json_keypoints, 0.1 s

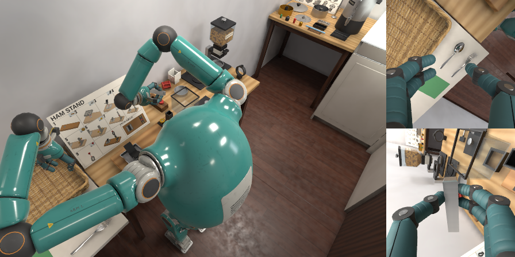R 378 -146 255, 11 -89 -45, -29 41 -87, 14, tips 0 -14 145, 12 16 146, -12 17 146. L 295 383 302, 0 0 -100, -79 -61 0, 44, tips 0 31 146, 12 -30 147, -12 -30 147. Base. Camera -301 387 1059, 40 -47 -79, -73 -68 4
{"right": {"points": [364.9, -39.3, 308.9, 382.5, -152.5, 269.5, 372.8, -138.8, 240.2], "thumb": [0.0, -14.5, 144.7], "index": [11.5, 16.3, 146.3], "middle": [-11.5, 16.6, 146.1]}, "left": {"points": [294.2, 383.7, 422.4, 269.1, 363.9, 302.4, 320.0, 402.9, 302.4], "thumb": [0.0, 31.1, 145.6], "index": [11.5, -30.2, 146.5], "middle": [-11.5, -30.1, 146.7]}, "base": [0.0, 0.0, 0.000]}

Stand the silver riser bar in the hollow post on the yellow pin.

{"right": {"points": [341.3, -28.2, 304.8, 360.4, -143.2, 274.8, 347.5, -139.7, 259.8], "thumb": [0.0, 9.5, 132.7], "index": [11.5, -5.7, 136.3], "middle": [-11.5, -4.4, 137.1]}, "left": {"points": [293.7, 383.8, 423.4, 269.2, 363.9, 303.3, 319.9, 402.8, 303.5], "thumb": [0.0, 31.0, 145.7], "index": [11.5, -30.4, 146.5], "middle": [-11.5, -30.0, 147.0]}, "base": [-0.1, -0.2, 0.000]}
